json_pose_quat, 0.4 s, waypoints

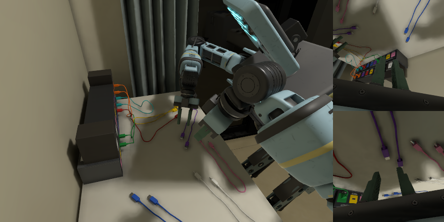R 417 -184 862, 27 42 -87, -85 52 -1, 35. L 488 159 1092, 30 -41 -86, 80 60 -1, 14. Base. Camera 668 521 1433, -19 -81 -56, -97 25 -2
{"right": {"position": [0.417, -0.184, 0.862], "rotation": [0.227, -0.474, 0.842, 0.122], "gripper": 0.035}, "left": {"position": [0.488, 0.159, 1.092], "rotation": [0.232, 0.433, 0.863, -0.120], "gripper": 0.014}, "base": [0.000, 0.000, 0.000]}

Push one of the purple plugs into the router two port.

{"right": {"position": [0.418, -0.184, 0.854], "rotation": [0.221, -0.477, 0.841, 0.126], "gripper": 0.029}, "left": {"rotation": [0.231, 0.433, 0.863, -0.120]}}
